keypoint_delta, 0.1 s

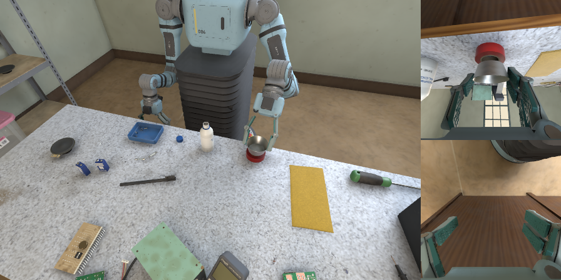R -299 728 784, -6 98 -19, 94 0 -33, 120. L 125 512 471, -31 67 -68, 91 0 -42, 65. Camera 1334, -3 72 69, 100 4 0

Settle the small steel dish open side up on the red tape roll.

R500500500496500502505500499 L499512502495501502505500497
